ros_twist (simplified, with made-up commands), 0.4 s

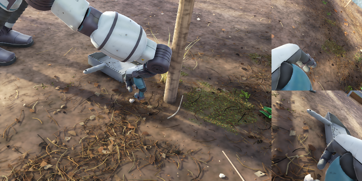R 745 -279 36, 1 -1 -100, -63 78 -1, 14, tips 25 34 133, 26 84 135, 9 54 93. L 761 236 359, 48 -73 -48, -67 -66 34, 119, tips 21 13 152, 30 -130 154, 6 -130 154. Camera 846 -1270 746, -8 82 -57, 99 14 7

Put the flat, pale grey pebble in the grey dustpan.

right_twist: {linear: {x: -0.004, y: -0.003, z: -0.012}, angular: {x: -0.01, y: 0.00, z: 0.28}}
right_gripper: {position: 0.023}
right_thumb: {thumb_x: -0.002, thumb_y: -0.005, thumb_z: 0.001}
right_index: {index_x: 0.000, index_y: 0.003, index_z: 0.001}
right_middle: {middle_x: 0.000, middle_y: 0.000, middle_z: 0.000}
left_twist: {linear: {x: 0.000, y: 0.000, z: 0.000}, angular: {x: 0.00, y: 0.00, z: 0.00}}
left_gripper: {position: 0.119}
left_thumb: {thumb_x: 0.000, thumb_y: 0.000, thumb_z: 0.000}
left_index: {index_x: 0.000, index_y: 0.000, index_z: 0.000}
left_middle: {middle_x: 0.000, middle_y: 0.000, middle_z: 0.000}
